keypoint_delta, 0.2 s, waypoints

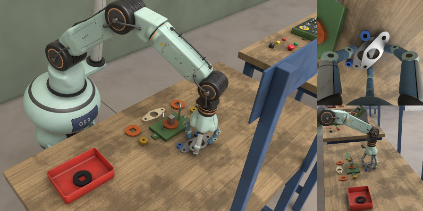R 175 773 790, -5 100 6, 71 7 -70, 72, tips 0 -43 147, 39 22 146, -38 22 146. Base. Camera 791, 3 61 79, 100 -5 0

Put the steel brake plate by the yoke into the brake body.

R493501504510503492500497495t500501500i500499500m500500501 B500500500
